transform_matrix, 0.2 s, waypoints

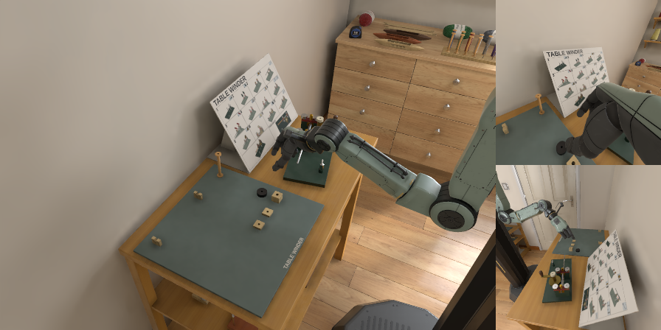R 580 -148 169, 48 15 -87, 34 -94 2, 31, tips 19 21 149, 20 91 150, 8 53 89, -13 48 80. Base. Camera 332 761 976, 26 -70 -66, -94 -34 -2
matrix: 0.809 0.344 0.477 0.580 0.309 -0.939 0.152 -0.148 0.500 0.024 -0.866 0.169; gripper: 0.031; thumb: 0.019 0.021 0.149; index: 0.020 0.091 0.150; middle: 0.008 0.053 0.089; ring: -0.013 0.048 0.080
base: 0.000 0.000 0.000

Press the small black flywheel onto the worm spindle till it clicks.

matrix: 0.809 0.343 0.477 0.580 0.309 -0.939 0.152 -0.148 0.500 0.024 -0.866 0.149; index: 0.019 0.091 0.150; middle: 0.008 0.053 0.090
